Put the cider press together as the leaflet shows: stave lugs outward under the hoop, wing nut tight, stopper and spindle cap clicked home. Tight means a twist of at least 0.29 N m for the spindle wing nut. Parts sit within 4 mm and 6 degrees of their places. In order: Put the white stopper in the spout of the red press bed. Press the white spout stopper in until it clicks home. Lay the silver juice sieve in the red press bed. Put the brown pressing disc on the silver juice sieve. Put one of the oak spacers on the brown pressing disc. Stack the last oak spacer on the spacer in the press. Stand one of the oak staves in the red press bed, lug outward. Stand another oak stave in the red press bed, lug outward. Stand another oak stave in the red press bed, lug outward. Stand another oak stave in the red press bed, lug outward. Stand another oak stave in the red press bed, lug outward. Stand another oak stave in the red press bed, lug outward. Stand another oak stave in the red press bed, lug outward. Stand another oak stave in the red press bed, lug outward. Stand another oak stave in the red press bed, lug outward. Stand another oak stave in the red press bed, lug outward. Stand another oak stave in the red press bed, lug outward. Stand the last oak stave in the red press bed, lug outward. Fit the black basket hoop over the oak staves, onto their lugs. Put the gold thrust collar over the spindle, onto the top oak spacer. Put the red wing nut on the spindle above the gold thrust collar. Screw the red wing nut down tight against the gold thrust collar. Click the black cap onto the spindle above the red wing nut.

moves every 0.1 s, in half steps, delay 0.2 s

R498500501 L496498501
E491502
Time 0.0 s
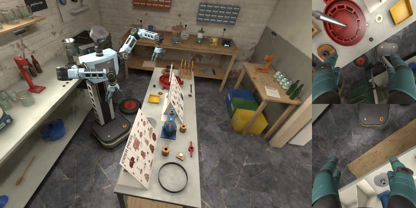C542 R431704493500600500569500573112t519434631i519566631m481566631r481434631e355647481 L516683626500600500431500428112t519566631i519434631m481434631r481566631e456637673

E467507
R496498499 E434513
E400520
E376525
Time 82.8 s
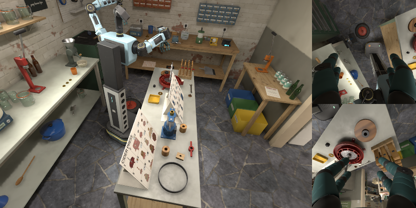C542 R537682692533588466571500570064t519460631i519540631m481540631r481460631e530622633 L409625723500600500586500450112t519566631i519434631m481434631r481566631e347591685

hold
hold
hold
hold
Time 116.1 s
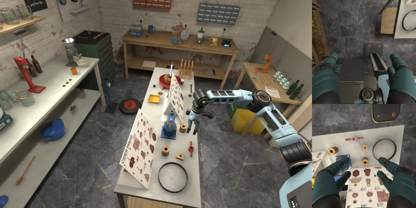C542 R564676400500600500476499403065t519460631i519540631m481540631r481460631e640626405 L571624232500600500515500599112t519566631i519434631m481434631r481566631e629591187

hold
hold
hold
hold
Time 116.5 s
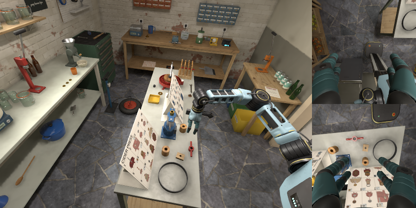C542 R564676401500600500477500403065t519460631i519540631m481540631r481460631e641626406 L572625233500600500514500599112t519566631i519434631m481434631r481566631e631591188

hold
R497520500502498506500t499498500i500502500m500502501r500498500
R486544501502494513500
R474580502505490524500
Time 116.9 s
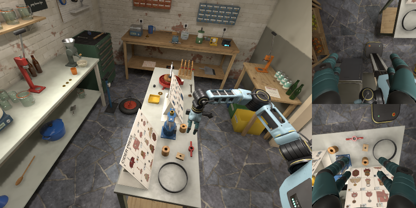C542 R564676401500600500477500403065t519460631i519540631m481540631r481460631e641627406 L572625232500600500514500599112t519566631i519434631m481434631r481566631e631591188

R465608503506486532500m500501500
R459630505507484540500
R458640506506482542500
R456644507505482544500
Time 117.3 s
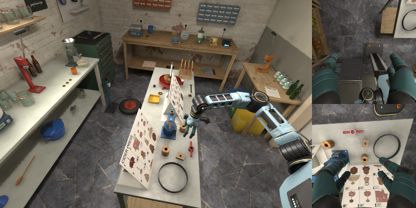C542 R559689401488599502482500402068t518458631i519542631m481542631r481458632e642631408 L572625232500600500514500599112t519566631i519434631m481434631r481566631e631591188

R455644506503482545500e500562507
R456640505503482545500e492560503
R462630506502484543500e482554496
R471604504500486534500
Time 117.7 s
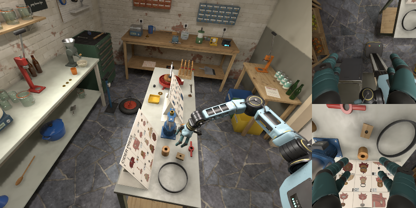C542 R550714403464593502493500400068t518458631i519542631m481542631r481458631e643640409 L572624232500600500514500599112t519566631i519434631m481434631r481566631e631591188

R480576503500490527500
R488542501
hold
hold
